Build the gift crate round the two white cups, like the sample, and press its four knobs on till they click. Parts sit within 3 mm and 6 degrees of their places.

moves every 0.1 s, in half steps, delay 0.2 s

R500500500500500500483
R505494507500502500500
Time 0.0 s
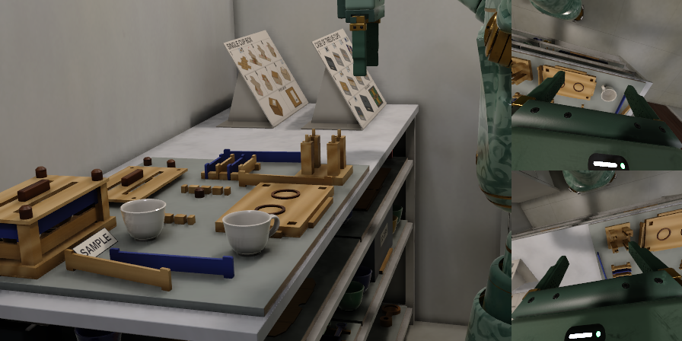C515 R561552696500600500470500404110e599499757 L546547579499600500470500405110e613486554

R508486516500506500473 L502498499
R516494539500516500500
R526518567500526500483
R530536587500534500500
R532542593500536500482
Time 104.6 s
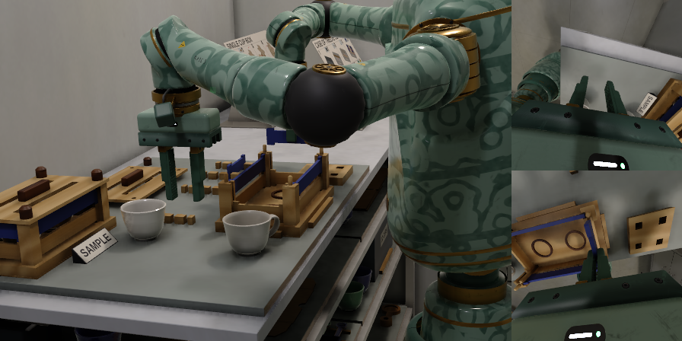C515 R518593649500600500532500595005e540535717 L471583524501600501405500533032e519542472

R502552499
R500550500
R500530500
hold
hold
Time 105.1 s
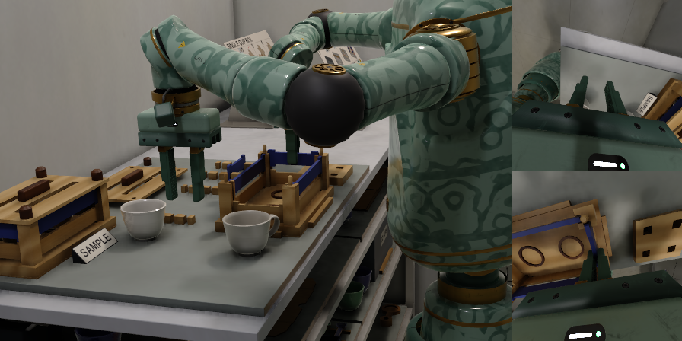C515 R518606649499600500532500595005e540542717 L471583524501600501405500533032e519542472

hold
R500500500
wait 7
R500500500500500500513
hold
hold
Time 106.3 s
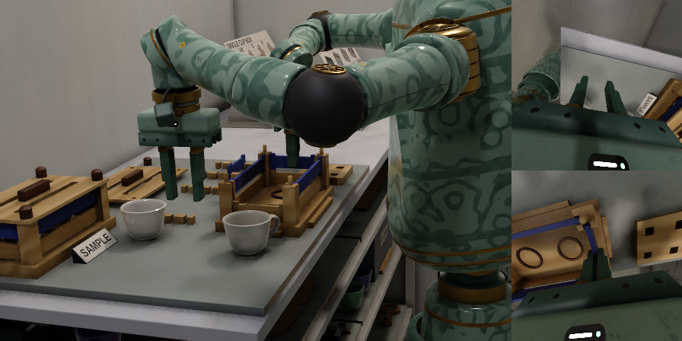C515 R518606649499600500532500595005e540542717 L471583524501600501405500533032e519542472

hold
R502494499
R502482499
R500466500
R498444505500506500500
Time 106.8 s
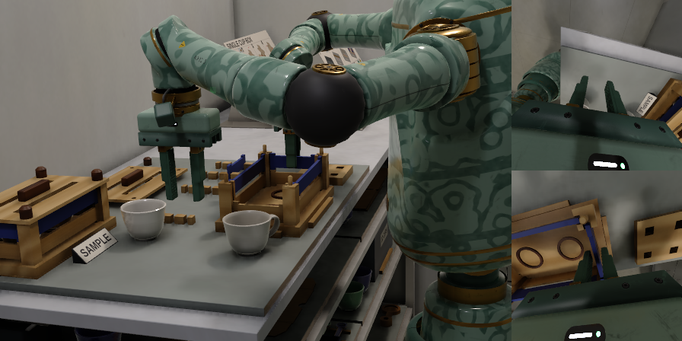C515 R518604649499600500532500595018e540542717 L471583524501600501405500533032e519542472

R491430516500516500500
R475448538500534500500
R462474560500554500500
R457500570499562498500
R457520570500564500500
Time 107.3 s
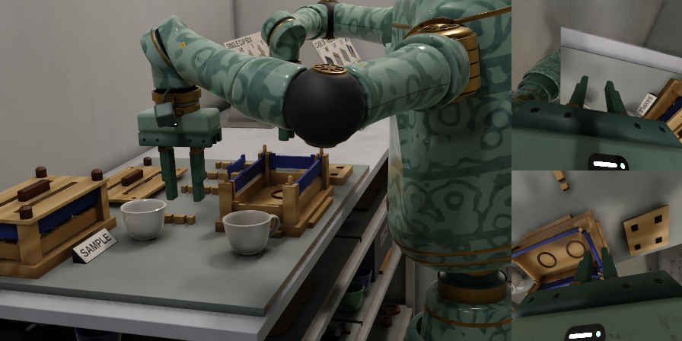C515 R513592655499600500550500587018e543536719 L471583524501600501405500533032e519542472

R457528570502566499500
R455530571503564501500
R455530571503564501500
R457532570501566502500
R456530568501564502500
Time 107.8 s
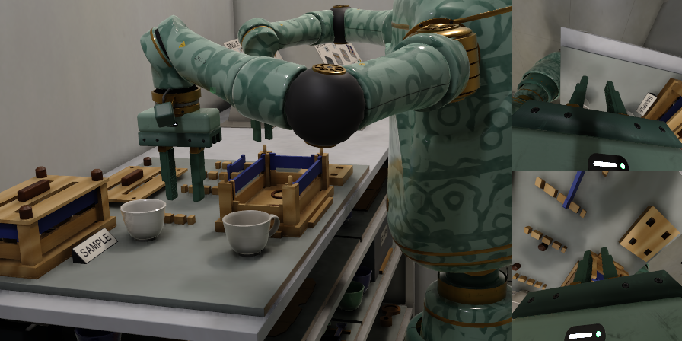C515 R501597674500600500591500542018e552540724 L471583524501600501405500533032e519542472

R454530569501564502500
R457530566502562499500e495508498
R462528560502556499500
R472522541501538502500
R484518522501520502500
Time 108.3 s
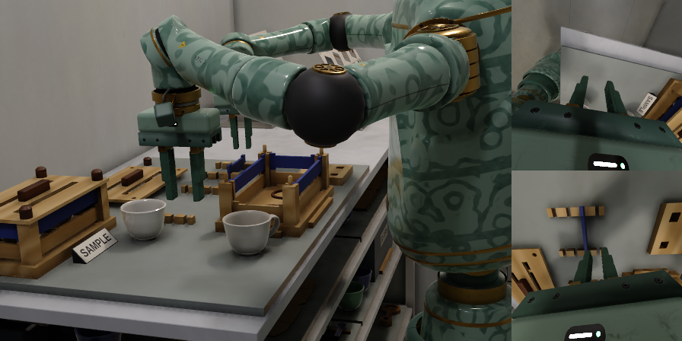C515 R488606694501600500597499477018e552544724 L471583524501600501405500533032e519542472

R496510508503508501500
hold
hold
R500498500
R500500500
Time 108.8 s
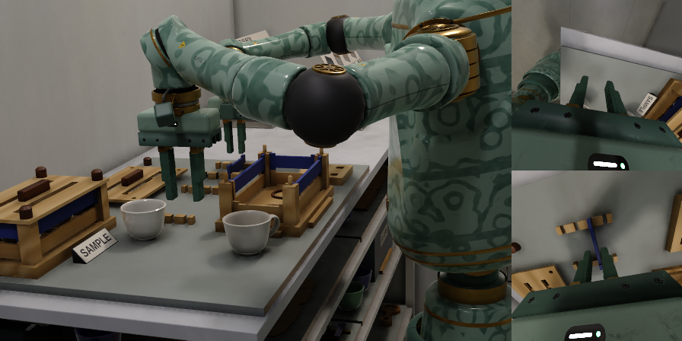C515 R486609697500600501595500468018e552546724 L471583524501600501405500533032e519542472

R500512500498500501500
R500524500
R500534500
R499538498
R502536499
R500526500
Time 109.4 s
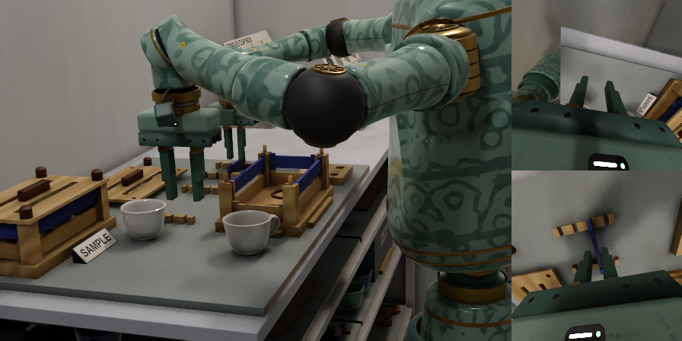C515 R485614697500600500595500468018e551548723 L471583524501600501405500533032e519542472

R500512500
R502502499500500500482
hold
hold
hold
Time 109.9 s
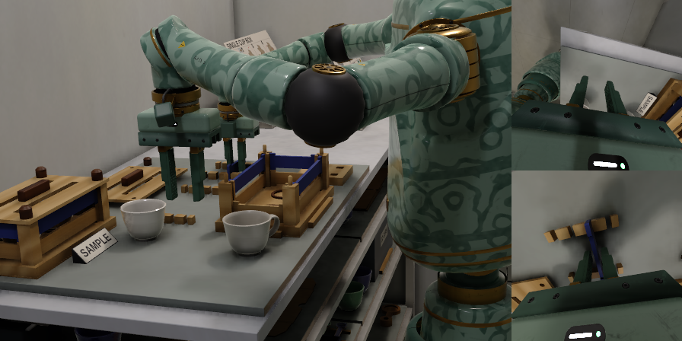C515 R485620697500600500595500468005e551550723 L471583524501600501405500533032e519542472

R500496500
R500482500
R501462496501498502500
R502440487499494503500
R503426473498488501500
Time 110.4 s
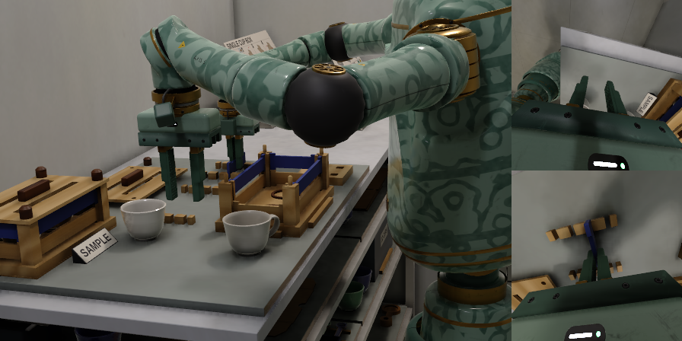C515 R485616697499600500595501469005e551549723 L471583524501600501405500533032e519542472

R506424451499478498500
R508436432499470498500
R511454416500464500500
R513468404500458500500
R514478400499456498500
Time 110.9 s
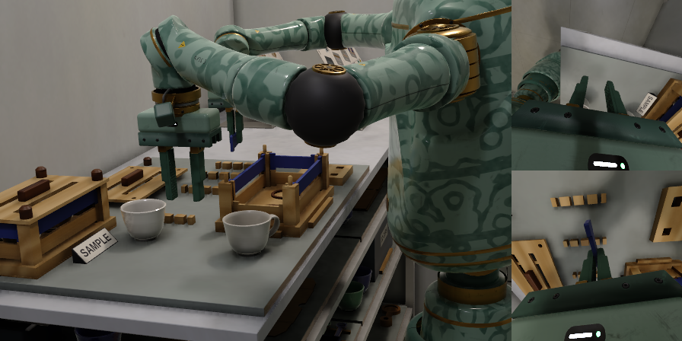C515 R487599685499600500599501488005e549543723 L471583524501600501405500533032e519542472

R513484398499456498500
R515486395500456500500e448486461
R515486395498454501500e446484455
R515486397498454501500
R515486395497454499500
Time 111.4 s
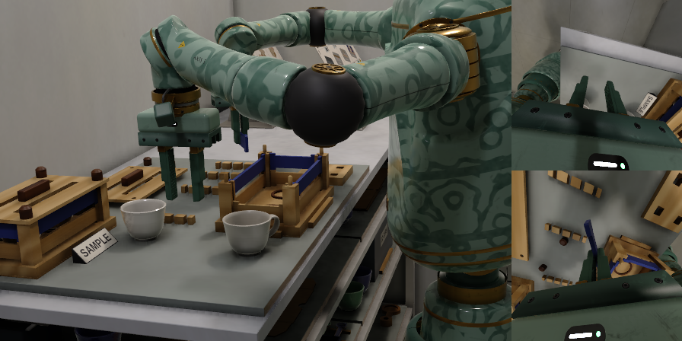C515 R491594654500600500594500534005e534538712 L471583524501600500405500533032e519542472

R513484396498456501500
R515486395500456500500
R515486395500456500500
R515486397498456501500
R515486397498454501500
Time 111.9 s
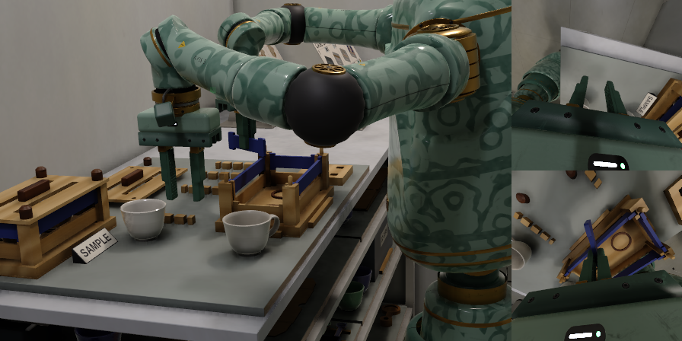C515 R495590625500600500571500571005e518535693 L471583524501600500405500533032e519542472

R514486400498456501500
R515490402498458501500
R513498411498462501500
R508512444500476500500
R502522476500488500500
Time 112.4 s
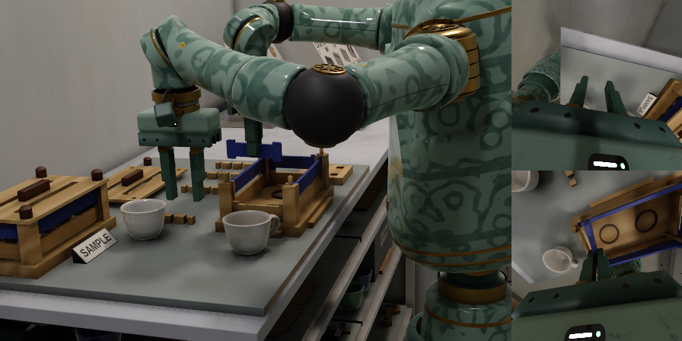C515 R498587598500600500536500593005e510532669 L471583524501600501405500533032e519542472

R501516496
hold
R501500502
hold
hold
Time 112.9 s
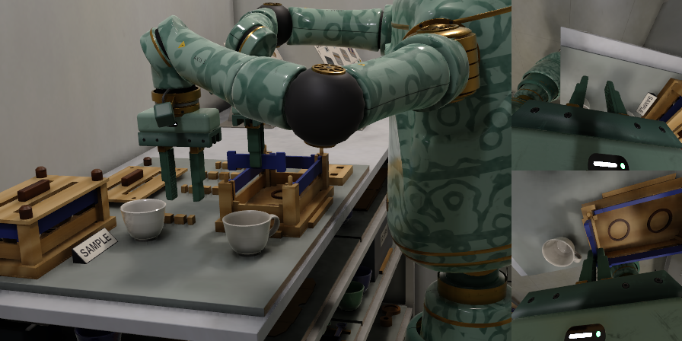C515 R499591595500600500531500595005e509533666 L471583524501600501405500533032e519542472

hold
hold
R501500502
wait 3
R502502499
R504508501501500502500
R504514501
R503520501
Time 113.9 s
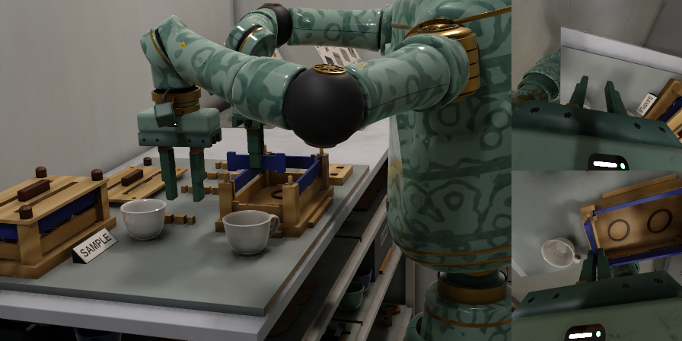C515 R499591595500600500531500595005e509534666 L471583524501600501405500533032e519542472

R500534500
R500548500
R500554500
R500548500
R502530499
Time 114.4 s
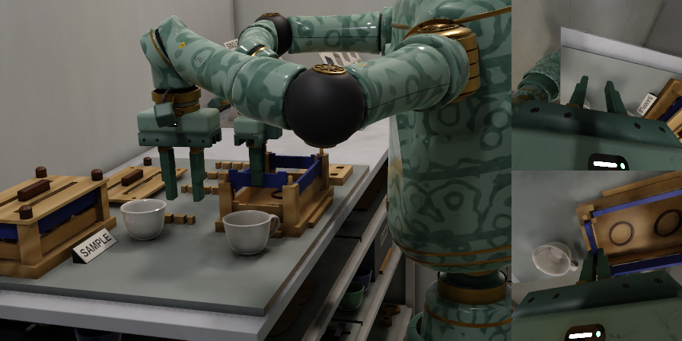C515 R499602595500600500531500595005e509541666 L471583524501600501405500533032e519542472

hold
hold
hold
R500500500
hold
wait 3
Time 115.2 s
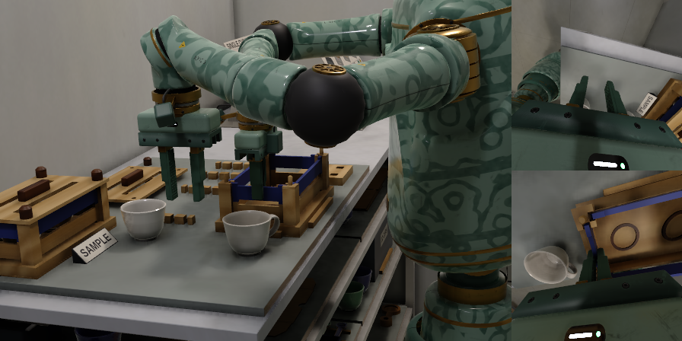C515 R499606595500600500531500595005e509543665 L471583524501600501405500533032e519542472

hold
hold
hold
R500500500500500500513
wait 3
R503494501 L503496503500502500518
R503482501 L506490511500504500500
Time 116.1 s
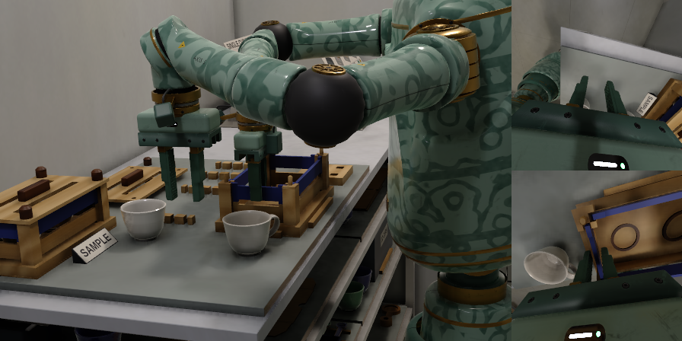C515 R499606595500600500531500595018e508543665 L471583524501600501405500533032e519542472

R503466501499500503500 L513488525500512500527
R503446509 L527506552501524502500
R505434526500500500504 L537528576499536503518
R508444554 L543538587498542501500
R512466583499500498504 L543540589500542500517
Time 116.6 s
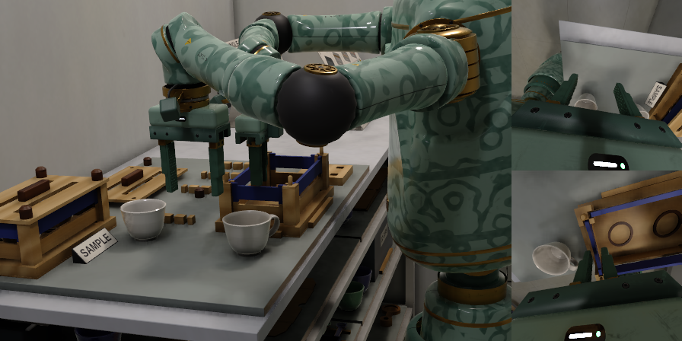C515 R499597596498600499531501595018e509538667 L475584533500600500411500546081e517542474

R514480597 L545542588503542501500
R515488603502500499503 L546542590503542501500
R515492603 L544540584500540500500
R515494605501500497504 L540538577500536500500
R515494605 L527530554501526502500
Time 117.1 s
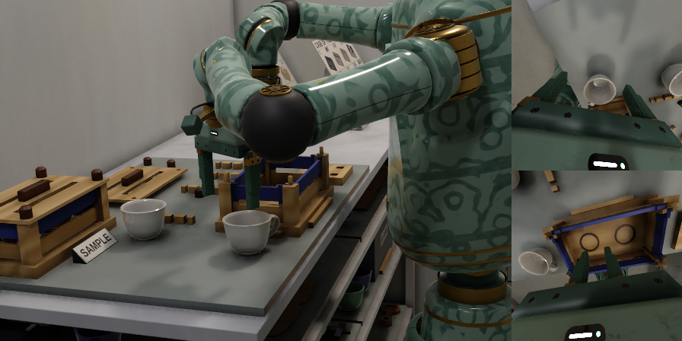C515 R503589623499600499531501595028e519531693 L488597559499600499439500579102e503551490

R515492605 L515520531501514502500
R517492604 L508510512502506499500
R517492604
R516492607 L499500498500500500500
R516492607
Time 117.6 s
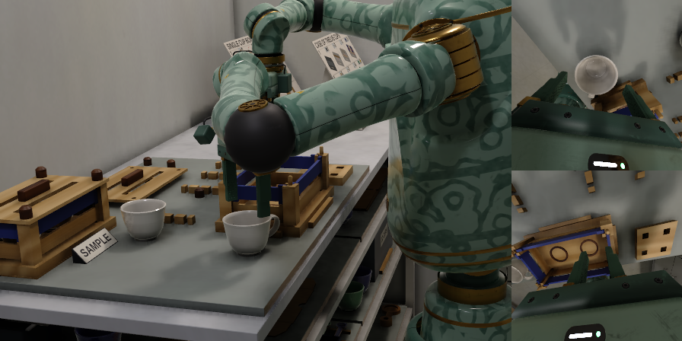C515 R507587651499600499531501595032e540530716 L492602568499600500451499587102e500556496

R515492605
R515492605
R515494603
R514494595
R511496568
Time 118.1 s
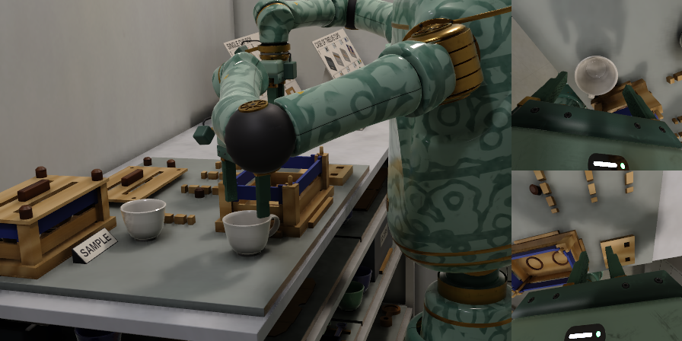C515 R511585680499600499531501595032e565532728 L492602567499600500451499587102e500556496

R508498542
R502498518
R500498506499500498500
hold
hold
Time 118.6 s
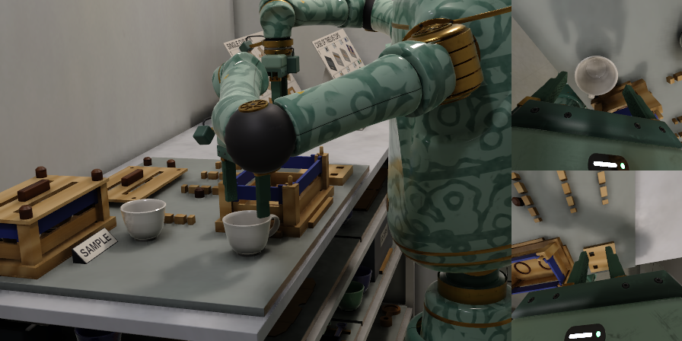C515 R513584690500600499531501595032e572534730 L492602567499600500451500587102e500556496

hold
hold
R501500497
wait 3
L502508499
L502518499
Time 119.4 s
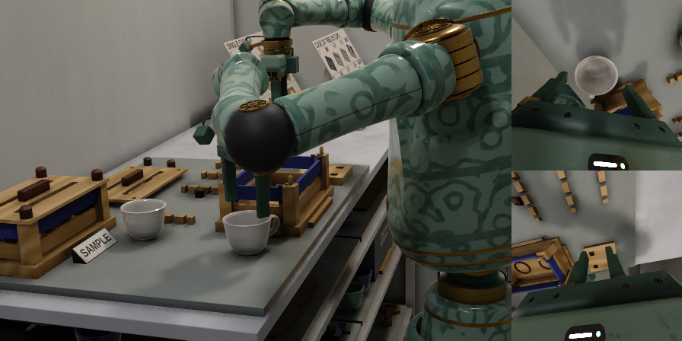C515 R513584690500600499531501595032e572534730 L492602567499600500451500587102e500556496

L502528499
L500534500500502500500
L502530499
L502520499500500500500
L500510500
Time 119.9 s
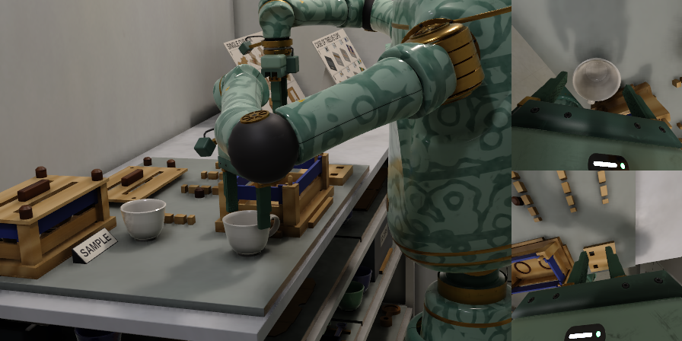C515 R513584690500600499531501595032e572534730 L492609567499600500451500587102e502561496

hold
hold
L502498499500500500460
L502498499500500500460
L502500499500500500460
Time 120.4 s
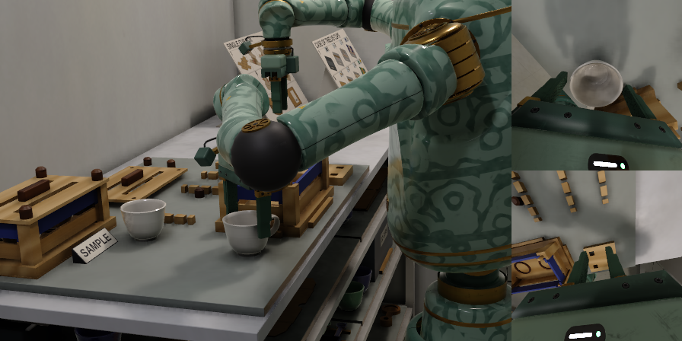C515 R513584690500600499531501595032e572534730 L492611567499600500451500587102e502562496

L500500500500500500490
L500498500500500500490
L500484500500500500490e498496501
L500466500
L503442503
L503422508
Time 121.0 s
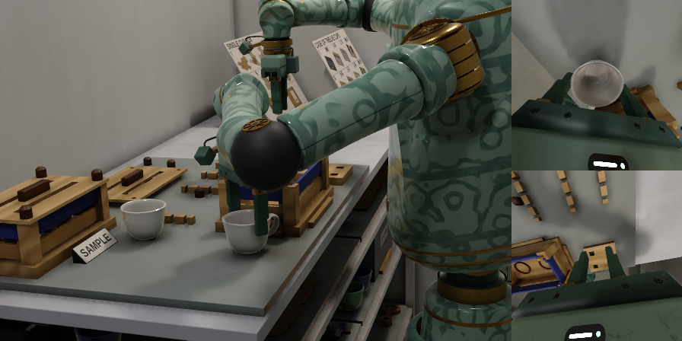C515 R513584690500600499531501595032e572534730 L492610567499600500451500587084e502561496

L504414518
L508416529
L515426548
L519438566
L524464583500498500500e471468586
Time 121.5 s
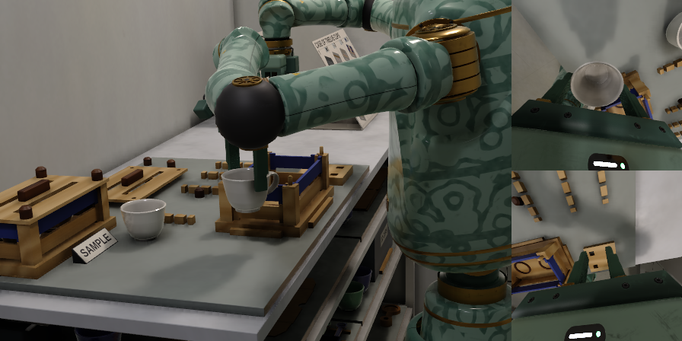C515 R513584690500600499531501595032e572534730 L493588572499600500451500587084e495543503

L528490594e473488600
L528508598e480500600
L528514598e487506604
L530518598500498500500e495510601
L530518600
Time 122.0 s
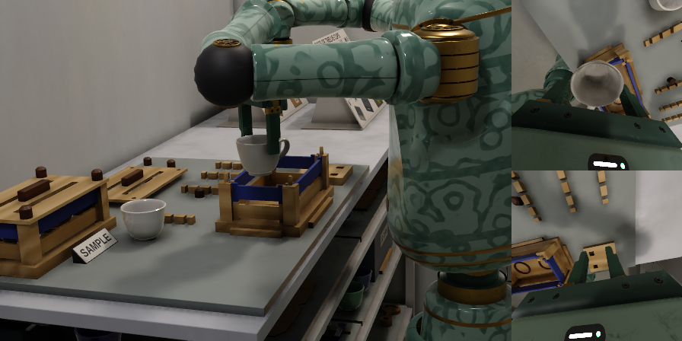C515 R513584690500600499531501595032e572534730 L499583594499600499450500587084e489538524

L528518600503498501500
L530520598
L528522592
L525526584e526528580
L515528554
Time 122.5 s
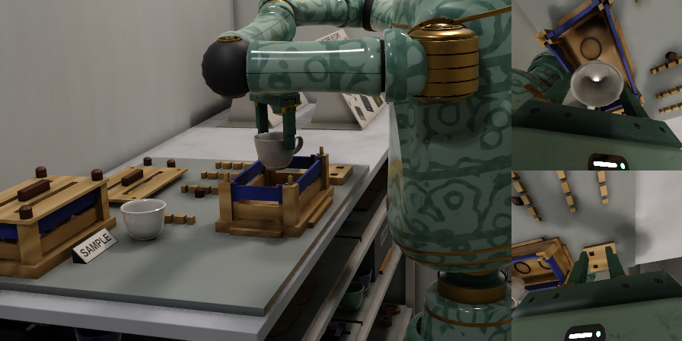C515 R513584690500600499531501595032e572533730 L507588621499600498449501586084e491540553

L506528523503498501500
L499518504
hold
L502500499
hold
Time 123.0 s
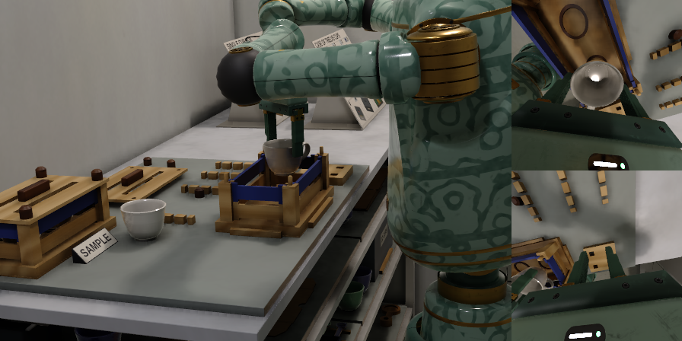C515 R513584690500600499531501595032e572533730 L510595634498600499448500585084e495546564

hold
hold
L500508500
L502518499502500499500
L502528499
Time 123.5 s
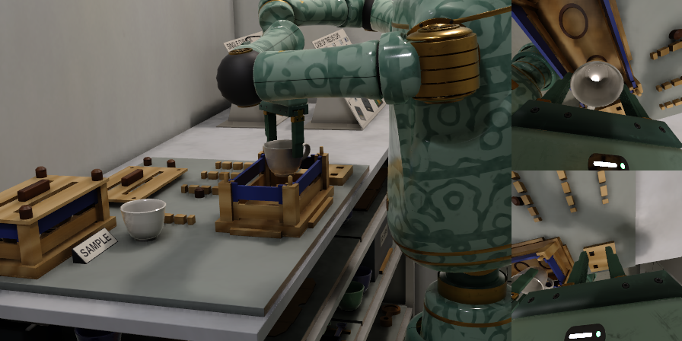C515 R513584690500600499531501595032e572533730 L510596634498600499448500585084e495546564

L499534498
L500532500
L502526499
L502520499
L500512500
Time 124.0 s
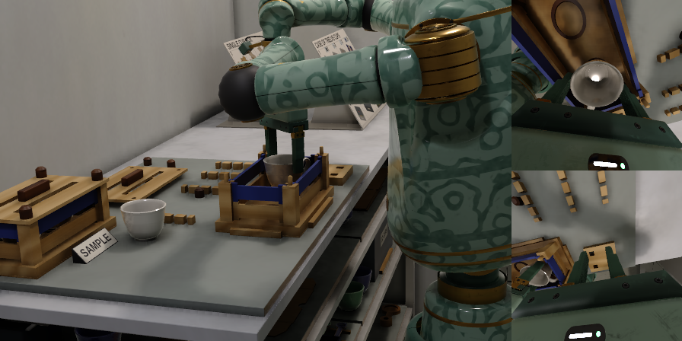C515 R513584690500600499531501595032e572533730 L510604634498600500448499586084e496552564

hold
L502500499
hold
hold
L502500499500502500513
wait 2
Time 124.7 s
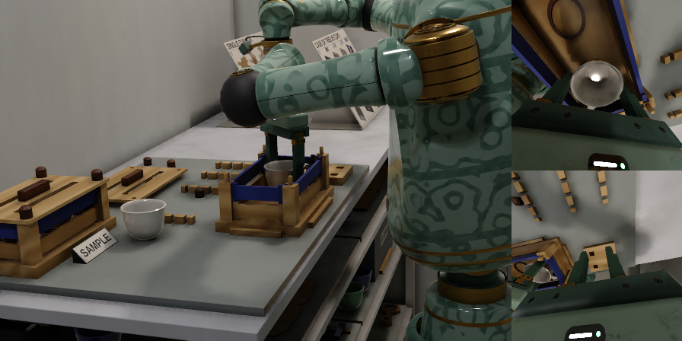C515 R513584690500600499531501595032e572533730 L510606634498600500448499586084e496554564

hold
L499490498
L499476498
L494456496500502500500
L483434489500510500500e490462489
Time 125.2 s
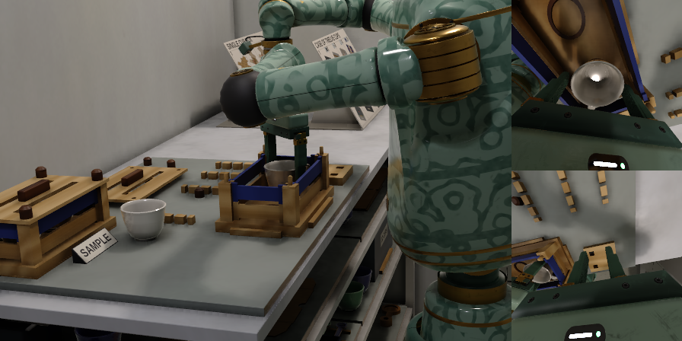C515 R513584690500600499531501595032e572533730 L510605634498600500449499586097e496553564

L464432476500524500500
L442452461500538500500
L423472450500548500503
L415488445500554500500
L413500445500556500500
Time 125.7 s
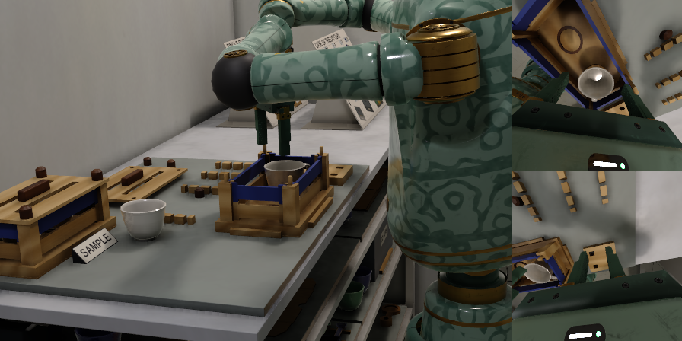C515 R513584690500600499531501595032e572534730 L500590627498600501469499595097e492547555

L411504444501558502500e497540454
L410504442501558502500e501540460
L410504442501558502500e501534468
L413504444501558502503e502530476
L413506444501558502500e502518480
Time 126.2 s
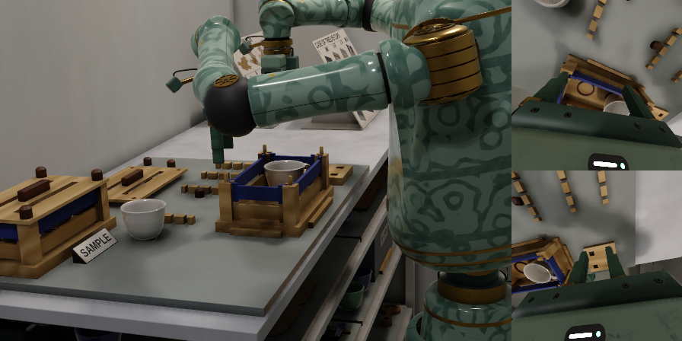C515 R513584690500600499531501595032e572534730 L476590612500600501524499597100e491556543

L411506444501556502500e501508485
L413506445501556504500e501504491
L424518452499550504500e501508497
L438536460499542503500e506520506
L457544475501528502500
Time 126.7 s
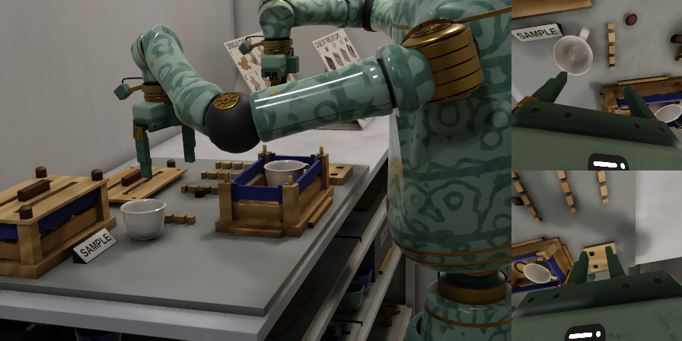C515 R513584690500600499531501595032e572534730 L452592596500600501571499571103e491560539

L482540489501514502500
L497526499
L500512500
hold
hold
